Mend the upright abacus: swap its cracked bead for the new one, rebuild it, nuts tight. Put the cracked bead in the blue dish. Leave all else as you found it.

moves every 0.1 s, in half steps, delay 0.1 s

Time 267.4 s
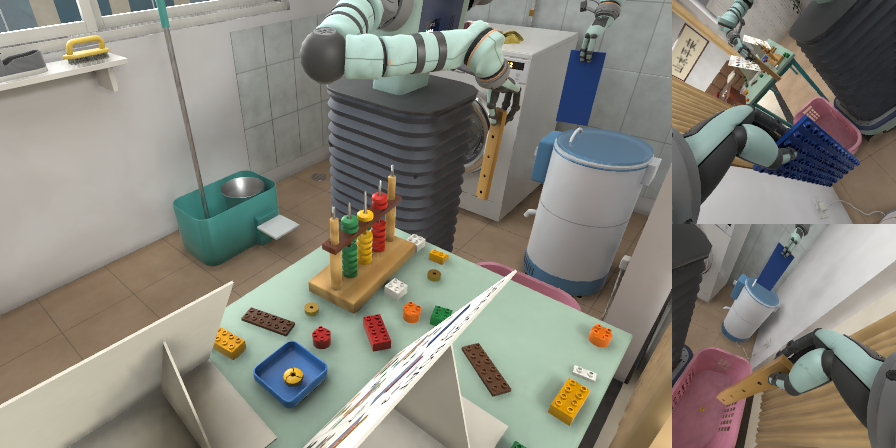C533 R587590487503600509591494542006t514528604i522547605m504547605e494547459 L683587597500600500561500579001t512468604i521454605m505454605e655512662

R518556498496520502500 L471546456500496500500m499513493
R525570497496524502500 L466552450t503477489i497510496m498516490
R525576497496526502500i495486493m500488494 L464556445500496500500t504474486i496511495m498517489
R525576497496526502500 L464556445t504472485i496512495
R524578499496526502500i496484492 L462556447498496500500m499516490
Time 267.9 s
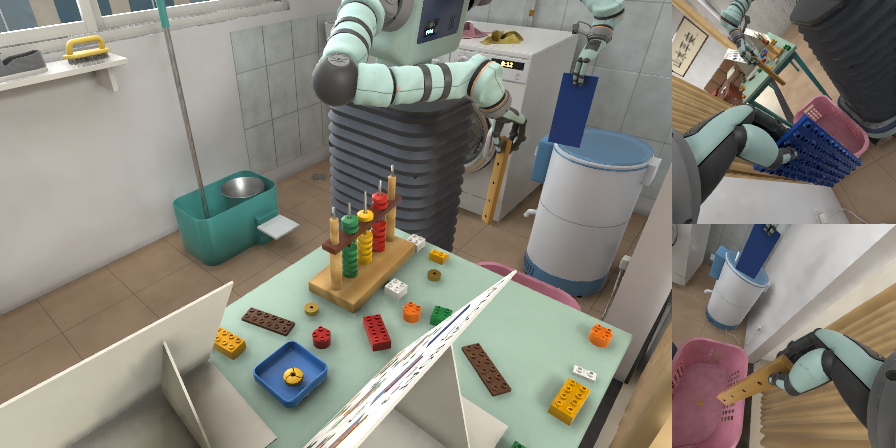C533 R594610486502600506598497521006t514529604i518548605m505547605e499561461 L674602583500600500559500581000t513468604i521454605m505455604e664519655

R524578499494528501500i498482491 L464556447i496513494
R524578499494528501500 L464556445500496498500i496512494
R524580499494526501500t502527487i497484492 L462558447500496498500
R522578501496524502500i496486493m499488493 L464560451498496500500e527540447
R518574502496524502500 L465562453498496500500
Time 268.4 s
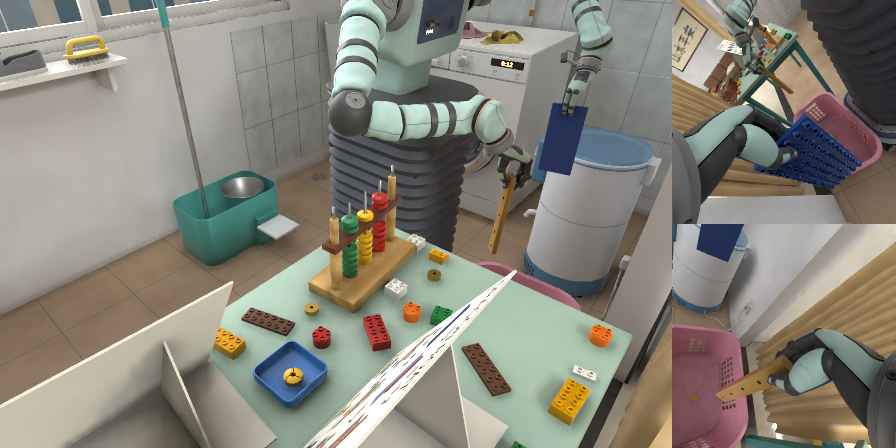C533 R601633485500600502600500497006t514528604i522546604m506547605e506580470 L665620568499600500555500583000t513467603i521454605m505455605e672531642

R516570502496522500500 L467564458
R516570504498518498500t503528487i494490496m496486492 L468562466500498498500
R516570504498516500500i493491496m496485491 L471560470
R516570504498516500500 L473562475500498500500
R513570506498516500500t505528487i495487494 L473564477500498500500e504546452
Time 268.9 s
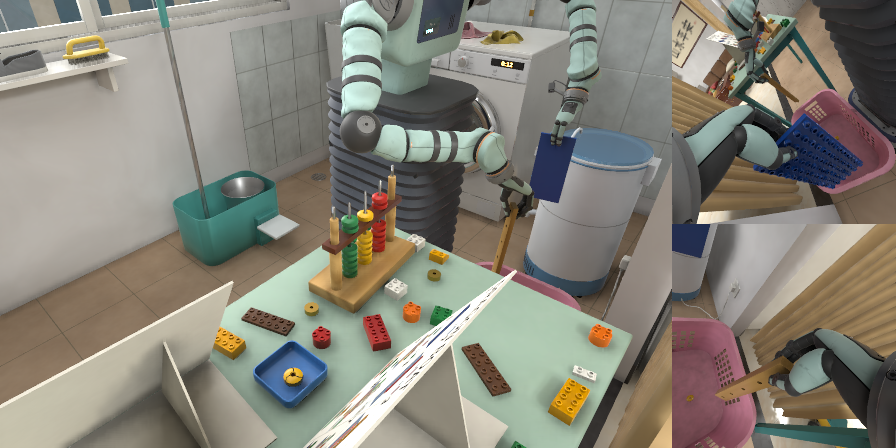C533 R606651486500600500598500481006t513528604i521546604m505547605e511591479 L657637559500600500554500584000t513467603i521454605m505455605e675541630

R513570506498516498500i496485493m501489495 L474564481498498498500e502544454
R513570506500516498500i497484492m502492496 L476562483498498498500
R513570506500518500500 L476564483500498498500
R513570506498518500500t501527487i502480490m500491495 L474564483
R511570505498516500500 L474564483500498500500
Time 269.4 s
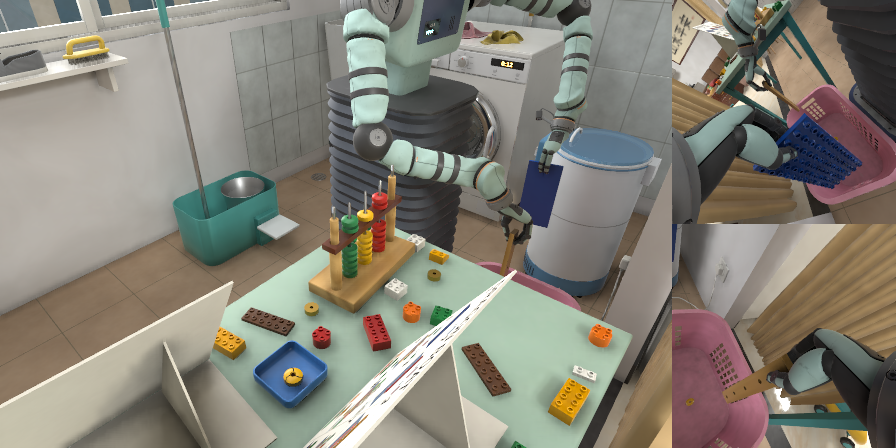C533 R610672487500600501594500466005t517529604i514548604m504545604e518601491 L651656553500600500553500585000t513467603i521454605m505455605e674555619

R511570505498516498500t498526487m500492496 L474564483
R513570506498516498500t498527487i499482491m499491495 L476564483498498498500
R513562506500516500500i498483492 L476566483
R509554505500514500500 L474566483500498498500
R503534504 L476564481
